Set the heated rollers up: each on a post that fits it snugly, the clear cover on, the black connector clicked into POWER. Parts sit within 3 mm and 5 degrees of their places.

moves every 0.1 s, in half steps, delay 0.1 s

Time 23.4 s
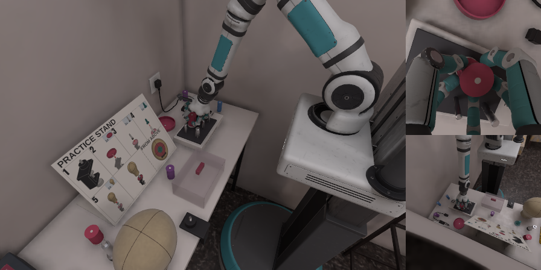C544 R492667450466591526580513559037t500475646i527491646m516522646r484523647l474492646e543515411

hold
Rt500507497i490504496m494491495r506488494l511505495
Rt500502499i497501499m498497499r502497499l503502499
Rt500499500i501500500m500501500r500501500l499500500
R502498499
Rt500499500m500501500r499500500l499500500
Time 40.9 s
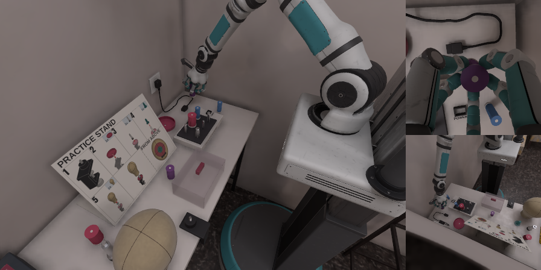C544 R493653494473591532596523515029t500477645i524493645m513517645r487518645l479493646e551521425

R549464410494496495500
R549464410494496495500
R551466411494496495500
R552470413494496495500
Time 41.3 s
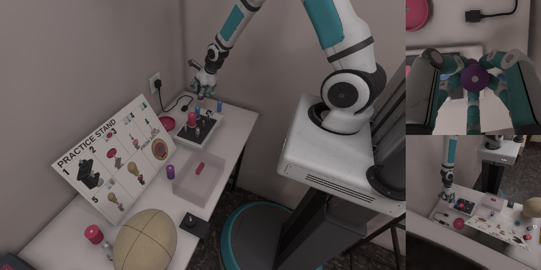C544 R503646475476593527596520516029t500477645i524493645m513517645r487518645l479493646e558506414

R546486422495496496500
R536510438496496498500
R523528460498496497500
R511534482
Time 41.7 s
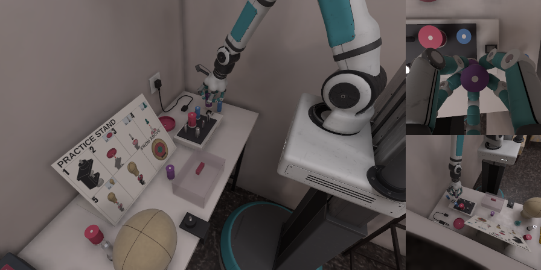C544 R512645459477594524596519519029t500477645i524493645m513517645r487518645l479493646e563498406

R504526495
hold
hold
hold
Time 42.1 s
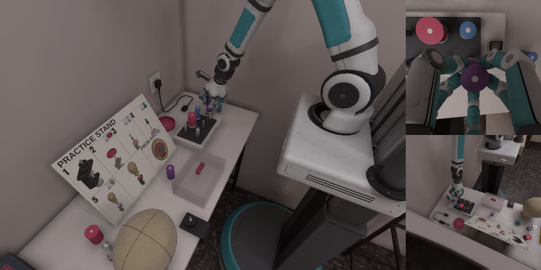C544 R513650458478595524596518519029t500477645i524493645m513517645r487518645l479493646e560501408

R503500498500500503500i487503495m492490494r506489494l516507492
hold
R502500499501500504500
R502500499
